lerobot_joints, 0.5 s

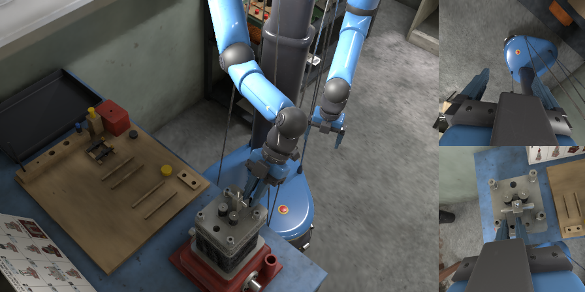R joints -43 29 78 -31 -90 60, 582 92 1073, 53 -21 -82, -37 -93 0, 18. L joints 1 -44 123 0 -79 -1, 160 216 891, 0 0 -100, 0 -100 0, 94. Torso joints 836. Base. Camera 1188 216 2040, -59 -21 -78, -35 93 2
{"right_j1.pos": -42.8, "right_j2.pos": 28.9, "right_j3.pos": 77.8, "right_j4.pos": -31.1, "right_j5.pos": -90.0, "right_j6.pos": 60.2, "right_grip.pos": 19, "left_j1.pos": 0.9, "left_j2.pos": -43.9, "left_j3.pos": 122.6, "left_j4.pos": 0.1, "left_j5.pos": -78.6, "left_j6.pos": -1.1, "left_grip.pos": 100, "t1.pos": 836.4, "forward.pos": 0.0, "left.pos": 0.0, "turn_left.pos": 0.0}

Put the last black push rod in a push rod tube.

{"right_j1.pos": -42.9, "right_j2.pos": 29.0, "right_j3.pos": 77.5, "right_j4.pos": -31.1, "right_j5.pos": -89.9, "right_j6.pos": 60.4, "right_grip.pos": 19, "left_j1.pos": 0.7, "left_j2.pos": -43.9, "left_j3.pos": 122.6, "left_j4.pos": 0.1, "left_j5.pos": -78.6, "left_j6.pos": -0.8, "left_grip.pos": 100, "t1.pos": 836.4, "forward.pos": -0.1, "left.pos": -0.1, "turn_left.pos": 0.0}
